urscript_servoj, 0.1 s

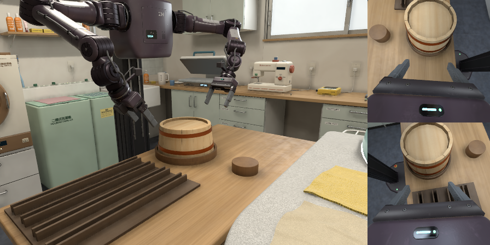R joints 94 82 -122 99 -48 30 -157, 405 -336 181, 5 59 -81, 100 -9 0, 100. L joints 81 48 -107 103 -41 13 -131, 440 60 182, -5 -58 -81, -100 9 0, 100. Torso joints 864. Base. Camera 1082 -892 401, -64 72 -26, 75 66 -3
servoj([1.6368, 1.4396, -2.1231, 1.7201, -0.8436, 0.5265, -2.7320]) # right
rq_move(23) # right
servoj([1.4147, 0.8291, -1.8614, 1.8009, -0.7238, 0.2194, -2.2792]) # left
rq_move(23) # left
set_torso([0.864])
set_base([0.000, 0.000, 0.0000])

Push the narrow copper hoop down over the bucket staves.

halt
